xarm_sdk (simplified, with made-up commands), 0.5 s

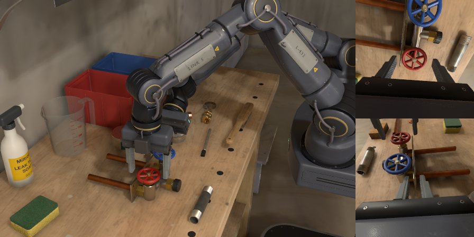R 506 342 49, 0 86 -50, 100 0 0, 22. L 472 480 88, 0 0 -100, -100 -8 0, 78. Camera 126 1206 706, 30 -81 -51, -94 -35 0
right.set_servo_cartesian([506.1, 342.0, 48.6, -179.5, -59.8, 89.3])
right.set_gripper_position(168)
left.set_servo_cartesian([472.2, 480.1, 88.4, 180.0, 0.0, -85.2])
left.set_gripper_position(600)

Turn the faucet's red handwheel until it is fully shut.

right.set_servo_cartesian([506.1, 292.6, 87.6, -179.5, -59.8, 89.4])
left.set_servo_cartesian([447.5, 462.4, 161.1, 180.0, 0.0, -85.2])
